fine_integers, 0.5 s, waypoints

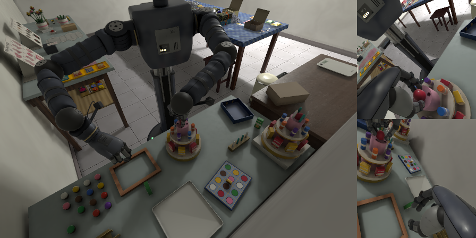R 540 -350 194, 0 0 -100, 61 79 0, 24, tips 15 27 125, 24 67 125, 6 66 125, -10 40 66, -22 39 59. L 464 -69 198, 0 0 -100, 98 -19 0, 23, tips 14 -27 125, 24 -65 125, 6 -65 125, -10 -43 56, -22 -42 51. Base. Camera 936 -235 740, -66 21 -73, 35 94 -5
54048,-35046,19438,-10121,-29733,15,2417,1450,2717,12464,2360,6652,12504,647,6616,12531,-977,3993,6597,-2163,3935,5947,46439,-6944,19841,24191,20026,11,2305,1355,-2710,12464,2418,-6521,12510,608,-6509,12529,-1033,-4262,5586,-2213,-4222,5070,0,0,0

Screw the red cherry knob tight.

54054,-35028,19423,-10121,-29731,20,2426,1471,2695,12385,2339,6699,12513,649,6610,12534,-982,3995,6556,-2175,3950,5897,46436,-6866,19793,14721,27783,3,3401,1455,-2153,12408,2414,-7067,12509,606,-7158,12529,-1013,-4081,6363,-2134,-3965,5691,3,0,1
